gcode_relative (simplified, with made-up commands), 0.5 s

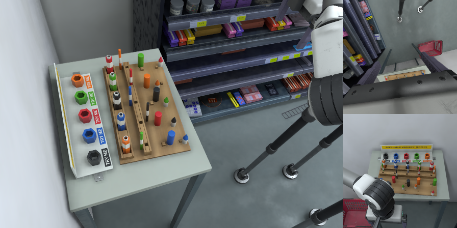R 404 -257 297, 0 0 -100, 0 100 0, 110. Base. Camera 961 245 776, -25 -51 -82, -95 28 11

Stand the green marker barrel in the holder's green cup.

M100 (base) 76.8 -65.3 0.0
